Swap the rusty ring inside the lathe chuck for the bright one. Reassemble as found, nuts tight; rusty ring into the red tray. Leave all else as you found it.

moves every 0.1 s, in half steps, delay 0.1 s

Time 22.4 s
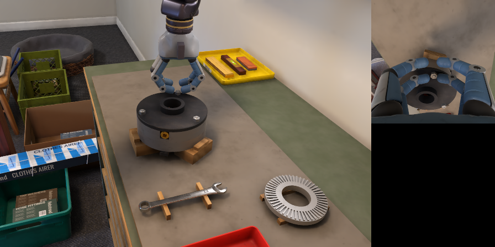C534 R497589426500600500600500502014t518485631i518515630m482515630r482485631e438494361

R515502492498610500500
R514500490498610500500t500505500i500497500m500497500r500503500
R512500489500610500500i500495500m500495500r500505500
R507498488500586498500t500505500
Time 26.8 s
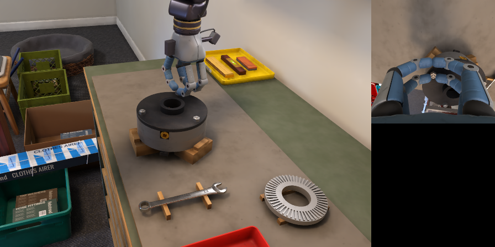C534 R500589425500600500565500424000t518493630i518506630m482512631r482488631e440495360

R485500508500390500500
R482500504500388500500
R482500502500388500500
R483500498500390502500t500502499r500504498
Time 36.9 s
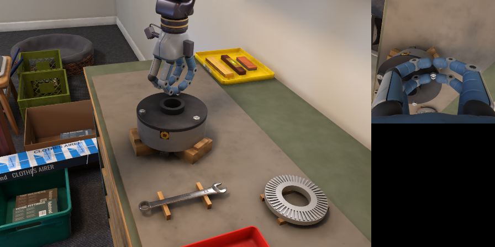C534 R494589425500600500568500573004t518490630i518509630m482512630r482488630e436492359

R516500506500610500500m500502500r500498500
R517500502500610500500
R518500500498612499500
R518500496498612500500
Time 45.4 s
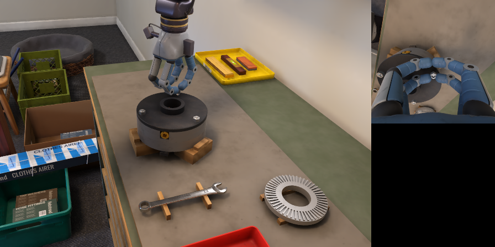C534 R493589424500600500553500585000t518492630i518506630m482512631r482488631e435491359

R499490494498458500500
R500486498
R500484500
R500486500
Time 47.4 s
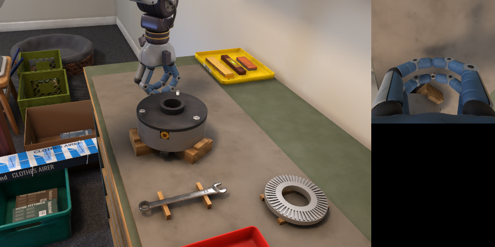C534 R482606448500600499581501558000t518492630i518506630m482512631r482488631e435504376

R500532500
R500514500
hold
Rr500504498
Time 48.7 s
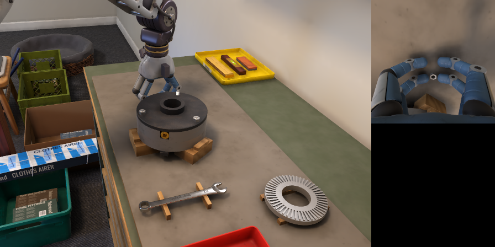C534 R482612448500600500582500557018t518482631i518517631m482517630r482483630e437506378

R502486500
R501470498
R502446493500502500500
R505426486498504500500
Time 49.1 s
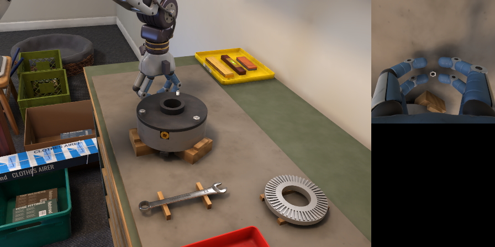C534 R483609448500600500582500557019t518482631i518518631m482518630r482482630e436505377

R510422473500510500500
R517432461500516500500
R524442447500520500500
R527452434498524500500
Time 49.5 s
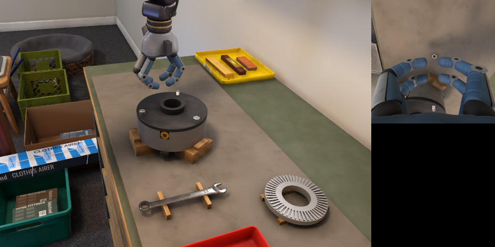C534 R485593442500600500586500551019t518482631i518518631m482518630r482482630e434498370

R534462418498532500500
R541472404500538500500
R545476395500540500500
R546478392498540500500
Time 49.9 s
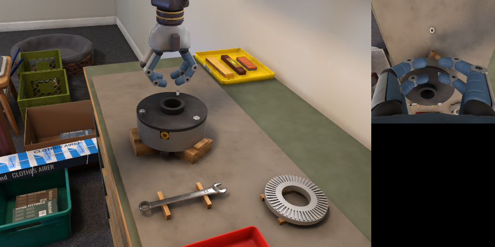C534 R492585425500600500595500530019t518482631i518518631m482518630r482482630e434490358

R547478394498540500500
R544478401500538500500
R536484417500532500500
R527492434498524500500
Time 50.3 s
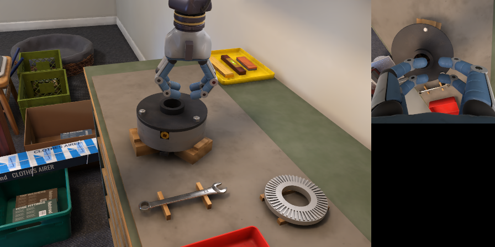C534 R502580402500600501600500500019t518482631i518518631m482518630r482482630e434485345

R518504455498518500500
R512514472498512499500
R507524486
R502524493500502500500
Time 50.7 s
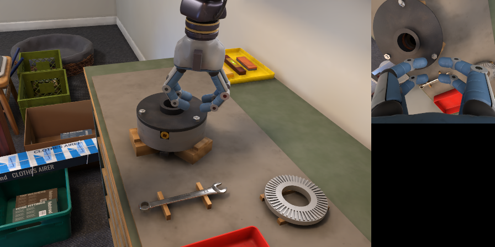C534 R507580391500600500599500485019t518482631i518518631m482518630r482482630e435484340

R501516498
hold
hold
hold
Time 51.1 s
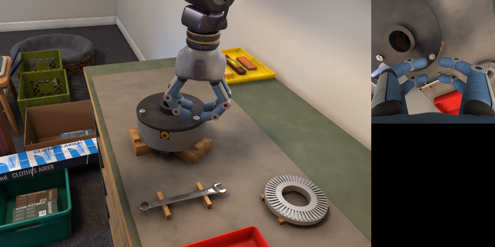C534 R507584390500600500599500484019t518482631i518518631m482518630r482482630e436484341

hold
R498512500
R496524501
R498528500
R500524500t500503499i500498499m500499500r500501500
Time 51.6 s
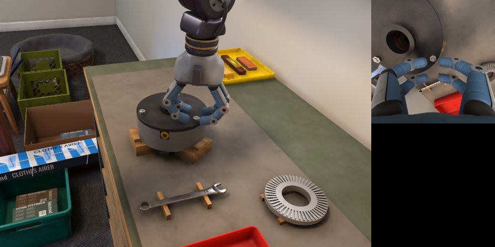C534 R507587390500600500599500485019t518482631i518518631m482518630r482482630e437485341

R500516498t500506499i500494499m500495500r500505500
R500504500500502500500t500506500
Ri500495500m500495500r500505500
Rt500502500i500495500m500495500r500505500
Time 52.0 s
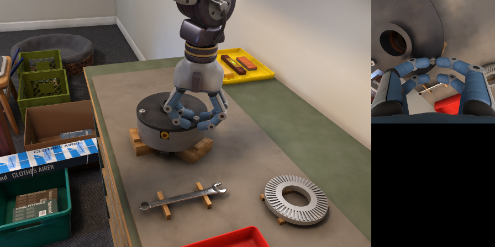C534 R507590390500600500599500484009t518488630i518513630m482514630r482486630e438485342

Rt500502500i500495500m500495500r500505500
R498500500500498500500t500498500i500501500m500495500r500505500
Ri500501499m500495500r500505500
Rm500495500r500505500
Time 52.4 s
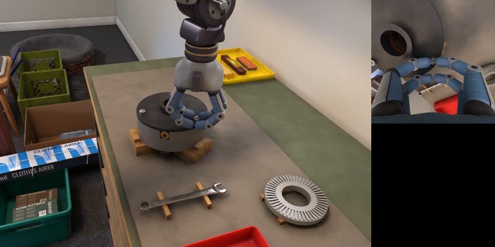C534 R507590390500600500599500484009t518488631i518512631m482508630r482492630e438485342

R500502500t500503499i500495498m500498499r500502499
Rt500507497i500490496m500494496r500506496
Rt500509495i500486493m500490492r500510492
hold
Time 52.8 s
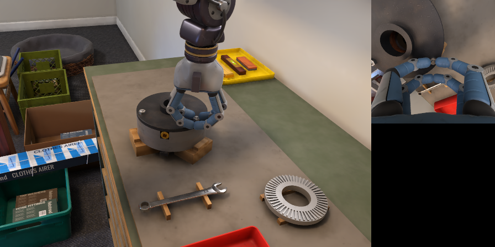C534 R507590390500600500599500484007t518489630i518512631m482506630r482494630e438485342

R500500500500492500500t500509495i500485492m500490493r500510493
R506500501500452500500m500490494r500510494
R513500501500412500500
R515500505500394500500
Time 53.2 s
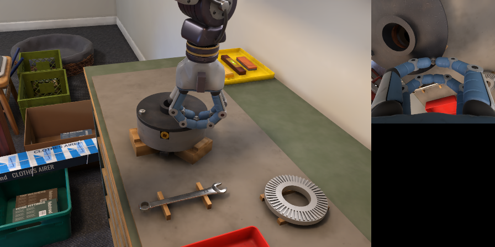C534 R508590390500600500600500509007t518489631i518512631m482506629r482494629e438485342

R516500506502390500500
R513500511502388500500
R512502514500388500500
R508502517500390500500
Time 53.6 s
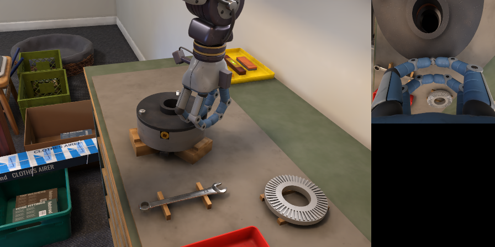C534 R511590391500600500561500580007t518489631i518512631m482506629r482494629e440487343

R504500518500390500500
R500500518502388500500
R498502517502396500500t500507496i500488494m500492496r500508496
R496502511500436500500t500502499i500496498m500497499r500503499
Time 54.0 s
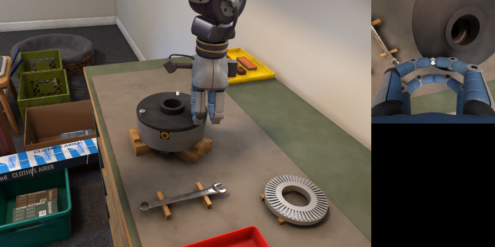C534 R512590395500600500482500598007t518489631i518512632m482506629r482494629e442488345

R499502504500484500500t500499500i500501500m500501500r500499500
R501502496500544500500
R501502487500590498500t500499500i500502500
R498500484500608498500t500499500i500502500m500501500r500499500
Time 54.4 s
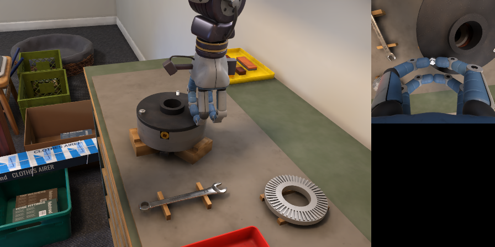C534 R512590395500600500487500599009t518487631i518512631m482507630r482493630e442489346

R496500484500612500500t500497500i500504500m500503500r500497500
R494500485500612500500t500496500i500504500m500507500r500493500
R490500486500610500500t500498499i500502499
R487498489498610500500
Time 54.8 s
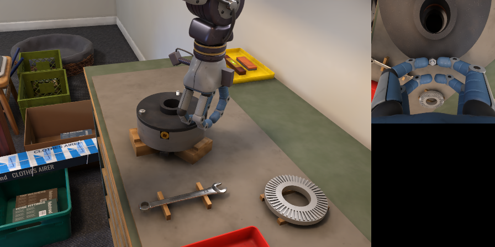C534 R511590391500600500565500576016t518484631i518516631m482511630r482489630e440487344

R486500491498610500500t500505500i500497500m500498501r500502501
R485500495500610500500t500507500i500495500m500496501r500504501
R485500497500604500500i500495500
R490500500500564500500t500505500i500494500m500495500r500505500
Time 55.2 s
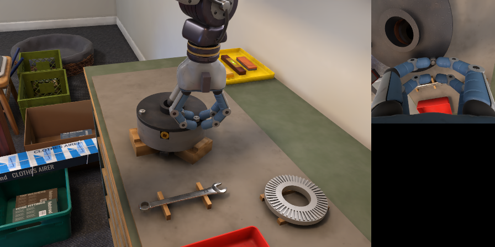C534 R507590390500600500600500504009t518488631i518513631m482511631r482489631e438486342

R496500501500522500500t500499500i500499500m500495500r500505500
Rm500495500r500505500
Rt500502498i500495497m500498498r500502498
R500502500500498500500t500504497i500493496m500496496r500504496
R500502500500490500500
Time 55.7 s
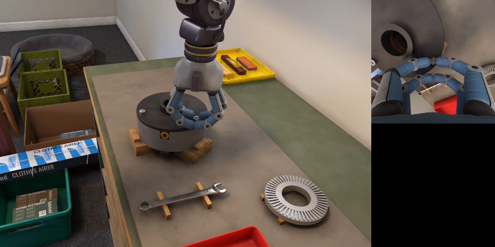C534 R507590390500600500599500485008t518489631i518512632m482507631r482493631e437485342

R506500501500454500500t500505497i500491495m500495497r500505497
R513500501500414500500
R515500505500394500500t500506497i500490495m500494497r500506497
R516500508500390500500i500489495r500507497
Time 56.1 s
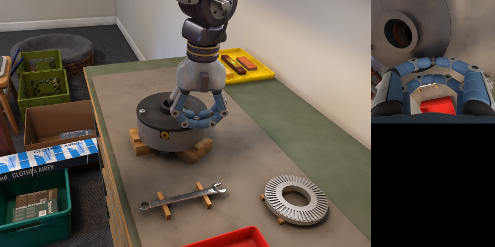C534 R508590390500600500598500519007t518489631i518512631m482506629r482494629e438486342

R513500511500388500500t500507496i500488494m500493496r500507496
R512502514500388500500
R508502517502390500500t500509495i500487492m500491495r500509495
R504502518502390500500
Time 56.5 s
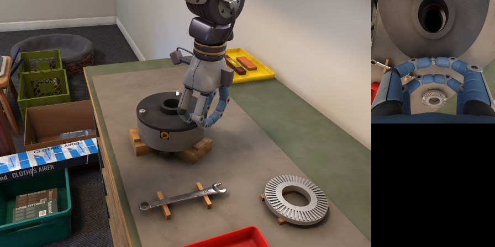C534 R511589392500600500552500586007t518489631i518512632m482506629r482494629e441487344

R500502518500390500500t500510494i500485491m500490494r500510494
R498502519500396500500t500507496i500489494m500492496r500508496
R497502513500434500500t500503498i500496498m500497498r500503498
R499502504500484500500t500499500i500501500m500501500r500499500
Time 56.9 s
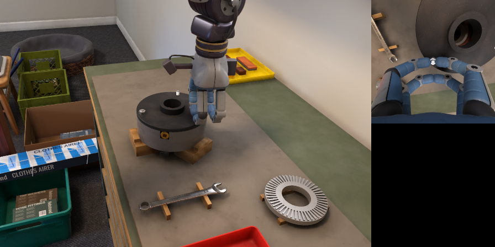C534 R512589395500600500473500596007t518489631i518512632m482506629r482494629e442489346

R501502496500544500500
R501500487500590500500t500499500i500502500m500501500r500499500
R498500484500610500500t500499500i500502500m500501500r500499500
R496502484500612498500t500497500i500504500m500503500r500497500
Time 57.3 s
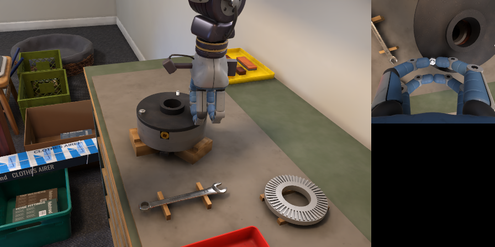C534 R512589394500600500496500600009t518487631i518512632m482507630r482493630e442488345

R494500485500612498500t500496500i500504500m500506500r500493500
R490498486500610500500t500498499i500502499m500506500
R487500489500610500500
R486500491498612500500t500505499i500497499m500499501r500502501
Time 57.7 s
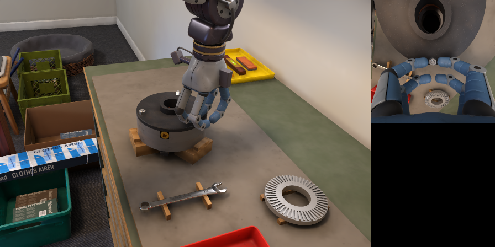C534 R510590391500600500572500569016t518484631i518516631m482512630r482488630e440487343

R485500495498612500500t500507500i500495500m500496501r500504501
R485500499500602500500i500495500
R490500500500564500500t500504500i500495500m500495500r500505500
Rt500499500i500500499m500495500r500505500
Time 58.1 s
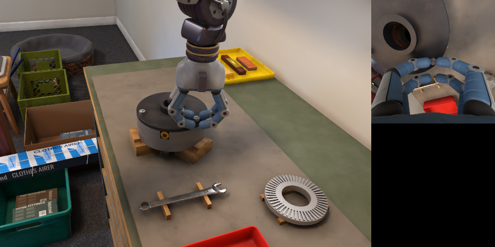C534 R507590390500600500600500495008t518489631i518513631m482511631r482489631e438485342

Rt500498499i500500499m500495500r500505500
Rt500502498i500496497m500498498r500502498
Rt500506497i500491496m500494496r500506496
Rt500509495i500487493m500490492r500510492
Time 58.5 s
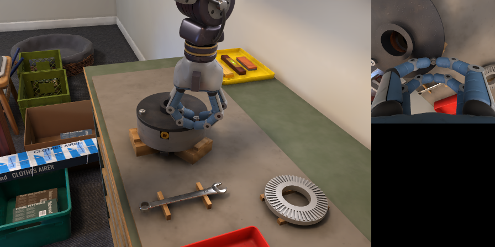C534 R507590390500600500599500485009t518488630i518513631m482507631r482493631e437485342

Ri500486492
Rt500509495i500485492m500490494r500510494
R500500500500492500500
R506500501502452500500
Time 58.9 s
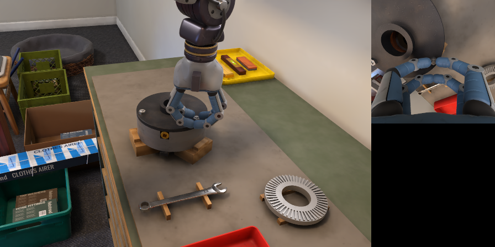C534 R507590390500600500599500485007t518490630i518513631m482506629r482494629e437485342

R515500501502412500500
R515500505500394500500
R516500506500390500500
R515500511500390500500
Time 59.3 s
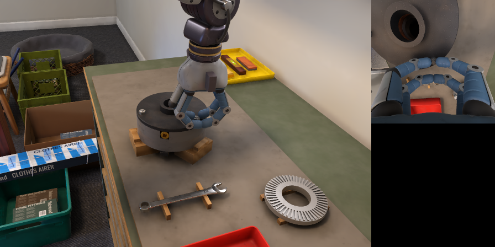C534 R509589390500600500592500539007t518490631i518513631m482506629r482494629e439486342

R512500514500390500500
R508500517502388500500
R504500518502388500500
R500500518502390500500
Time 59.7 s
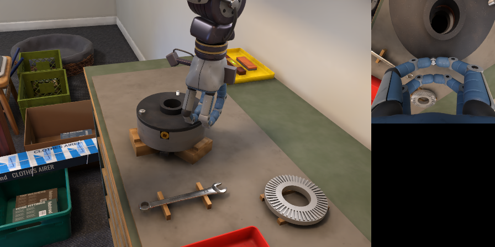C534 R511589392500600500533500595007t518490631i518512631m482506629r482494629e441488344

R498500519500398500500t500507496i500489494m500492496r500508496
R497500513500436500500t500502499i500496498m500497499r500503499
R499502504500484500500t500500499i500501500m500501500r500499500
R501502496500544500500t500499500
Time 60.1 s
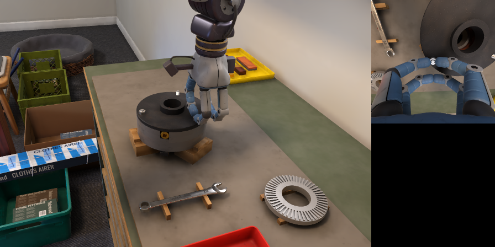C534 R511589396500600500465500594007t518489631i518512631m482506630r482494630e442489346

R501502487500590500500i500502500
R498500484500610500500t500499500i500503500m500501499r500499499
R496500484500612500500t500497500i500504500m500503500r500497500
R492500485500612498500t500495499i500504499m500507500r500493500
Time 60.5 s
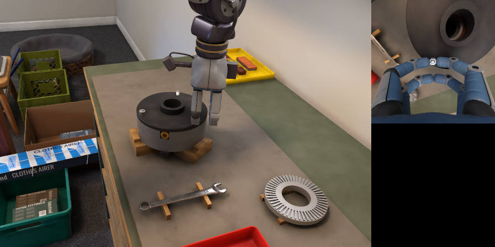C534 R511589393499600500518500598010t518487631i518513631m482507630r482493630e441488344

R490500486498610499500t500497500i500502500m500507501r500493501
R487500489498610500500t500500499i500500499
R486500491500612500500t500505500i500498500m500499501r500502501
R485498495500612500500t500507500i500495500m500496501r500504501
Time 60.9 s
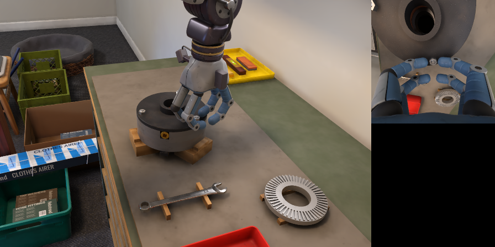C534 R509590391500600500585500553017t518484631i518517631m482514630r482486630e439486343

R485500499500602500500i500495500r500505500
R490500500500564500500t500505500i500495500m500495500r500505500
Rt500499500i500499500m500495500r500505500
Rt500498499m500495500r500505500
